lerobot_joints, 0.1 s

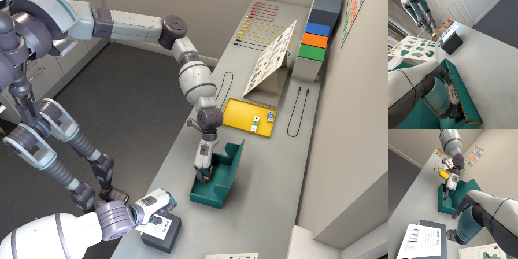R joints 82 62 -83 111 85 -36 -29, 647 -172 947, 21 7 -98, 33 93 14, 19, tips 21 30 153, 23 86 155, 8 54 93. L joints 80 44 -88 91 90 -38 -51, 701 106 811, 21 1 -98, -9 100 -1, 41, tips 22 -17 153, 21 -101 155, 9 -56 79. Torso joints 522. Base. Camera 890 -460 1878, -24 56 -79, 92 38 -1
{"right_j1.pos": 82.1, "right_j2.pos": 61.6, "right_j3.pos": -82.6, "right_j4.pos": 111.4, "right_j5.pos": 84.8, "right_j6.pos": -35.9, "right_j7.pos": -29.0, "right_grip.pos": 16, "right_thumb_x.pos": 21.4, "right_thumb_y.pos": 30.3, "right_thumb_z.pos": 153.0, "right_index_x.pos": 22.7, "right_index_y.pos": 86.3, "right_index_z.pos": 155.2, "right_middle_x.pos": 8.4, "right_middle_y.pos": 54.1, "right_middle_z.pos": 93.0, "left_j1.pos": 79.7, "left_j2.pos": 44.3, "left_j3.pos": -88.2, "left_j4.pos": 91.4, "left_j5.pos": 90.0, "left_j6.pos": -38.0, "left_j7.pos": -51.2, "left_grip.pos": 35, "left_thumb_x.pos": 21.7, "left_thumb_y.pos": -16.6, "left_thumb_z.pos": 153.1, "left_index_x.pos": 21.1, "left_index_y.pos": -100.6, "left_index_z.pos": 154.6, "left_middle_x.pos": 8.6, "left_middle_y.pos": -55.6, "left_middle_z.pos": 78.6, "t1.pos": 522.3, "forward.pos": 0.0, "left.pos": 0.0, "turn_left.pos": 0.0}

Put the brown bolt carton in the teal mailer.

{"right_j1.pos": 82.0, "right_j2.pos": 61.5, "right_j3.pos": -82.6, "right_j4.pos": 111.3, "right_j5.pos": 84.9, "right_j6.pos": -35.8, "right_j7.pos": -29.1, "right_grip.pos": 17, "right_thumb_x.pos": 21.5, "right_thumb_y.pos": 30.0, "right_thumb_z.pos": 153.0, "right_index_x.pos": 22.4, "right_index_y.pos": 86.2, "right_index_z.pos": 155.0, "right_middle_x.pos": 8.3, "right_middle_y.pos": 54.9, "right_middle_z.pos": 92.8, "left_j1.pos": 79.1, "left_j2.pos": 44.1, "left_j3.pos": -88.1, "left_j4.pos": 90.9, "left_j5.pos": 89.9, "left_j6.pos": -37.6, "left_j7.pos": -51.7, "left_grip.pos": 22, "left_thumb_x.pos": 22.7, "left_thumb_y.pos": -35.6, "left_thumb_z.pos": 151.1, "left_index_x.pos": 23.1, "left_index_y.pos": -81.6, "left_index_z.pos": 152.6, "left_middle_x.pos": 8.6, "left_middle_y.pos": -55.6, "left_middle_z.pos": 78.6, "t1.pos": 522.6, "forward.pos": 0.0, "left.pos": 0.0, "turn_left.pos": 0.0}
